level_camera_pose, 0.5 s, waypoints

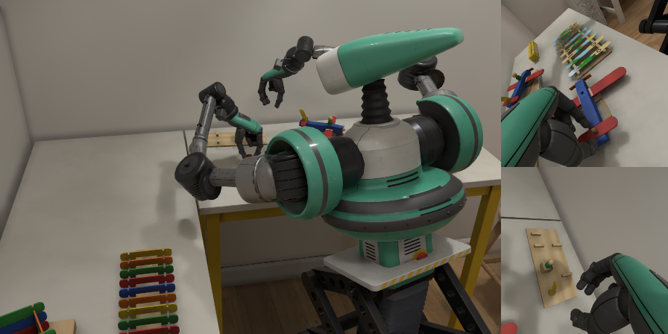R 74 675 1605, 0 100 1, -77 0 64, 27, tips 15 26 124, 23 68 125, 6 68 125, -10 40 66, -21 39 60. L 5 777 1442, 3 100 -4, -99 3 -10, 9, tips 15 -30 124, 15 -63 126, 7 -43 73, -10 -40 65, -22 -40 57. Base. Camera 828, 0 50 87, 100 -1 0
R518669651500600501423500564027t500500500i500500500m500500500r500500500l500500500 L501694611503600496401503490009t500500500i500500500m500500500r500500500l500500500 B500500500

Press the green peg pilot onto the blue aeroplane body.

L498670611508600496411505454006t500498500i500501500m500500501r500500501l501501503
